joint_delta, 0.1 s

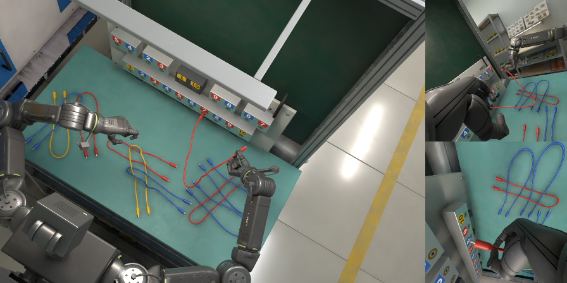R joints 71 59 -54 83 -72 69 -28, 623 -269 263, 63 77 -8, -18 4 -98, 0, tips 15 31 90, 16 44 92, 6 38 53, -8 36 47, -18 35 42. L joints 80 45 -47 125 85 -72 36, 432 41 347, 4 -36 -93, -67 68 -29, 14, tips 15 -20 91, 15 -58 91, 5 -37 62, -9 -34 55, -18 -33 50. Torso joints 657. Base. Camera 18 -312 1710, 38 8 -92, 49 -86 13

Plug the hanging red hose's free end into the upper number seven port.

R537415497352462509360500t503522486i505479482m500500500r500500500l501499501 L567512473507533430575501t500501501i500499500m500500500r500500500l501500500
